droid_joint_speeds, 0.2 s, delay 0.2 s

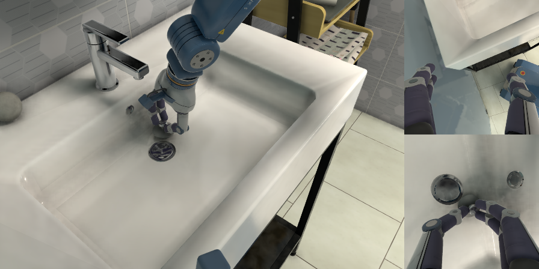R joints 121 13 85 139 21 -106, 652 -354 37, 28 -19 -94, 61 -72 33, 11, tips 0 -14 144, 12 14 146, -12 13 145. L joints 150 -4 109 56 -28 -23, 597 127 205, 36 -35 -86, -89 -41 -21, 126, tips 0 75 145, 12 -74 147, -12 -74 147. Torso joints 671. Camera 587 216 580, -2 -70 -72, -100 3 -1

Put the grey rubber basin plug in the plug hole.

[-0.04, -0.34, -0.03, 0.07, 0.09, 0.57, 1.00, 0.000, 0.000, 0.000, 0.000, 0.000, 0.000, 0.000, 0.000, 0.000, 0.01, -0.02, 0.01, 0.02, 0.00, -0.01, 0.00, 0.000, 0.000, 0.000, 0.000, 0.000, 0.000, 0.000, 0.000, 0.000, 0.000]
